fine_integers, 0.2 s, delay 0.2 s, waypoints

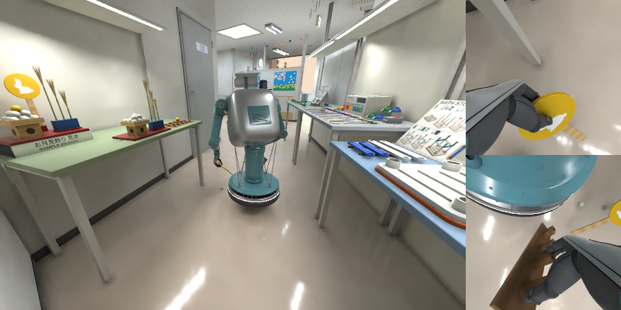R 300 -199 294, 22 -71 -67, 5 70 -72, 75, tips 14 2 125, 21 93 126, 3 91 126. L 421 202 262, 5 -66 -75, -4 -75 66, 3, tips 14 -38 124, 20 -56 125, 3 -56 125. Base. Camera -1227 561 1036, 89 -27 -37, -29 -96 -1
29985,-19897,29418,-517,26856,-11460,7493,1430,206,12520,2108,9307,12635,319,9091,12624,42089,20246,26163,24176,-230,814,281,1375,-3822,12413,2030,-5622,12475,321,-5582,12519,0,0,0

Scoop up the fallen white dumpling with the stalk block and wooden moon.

30028,-19951,29502,-467,26867,-11414,6049,1496,3005,12422,1904,8032,12728,502,7467,12411,42090,20242,26105,24197,-318,778,0,1836,-6725,11010,1964,-3741,11593,485,-4425,11910,474,-609,1279
